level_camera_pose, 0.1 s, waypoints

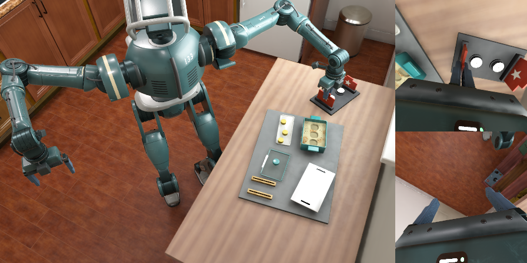R -568 992 595, 0 100 0, 93 0 37, 110. L 477 1152 1044, -1 100 -1, 79 1 61, 5. Base. Camera 1221, -6 79 61, 100 8 0
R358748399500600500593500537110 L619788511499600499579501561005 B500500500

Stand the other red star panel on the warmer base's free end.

L619789511500600499579501561000 B501500500
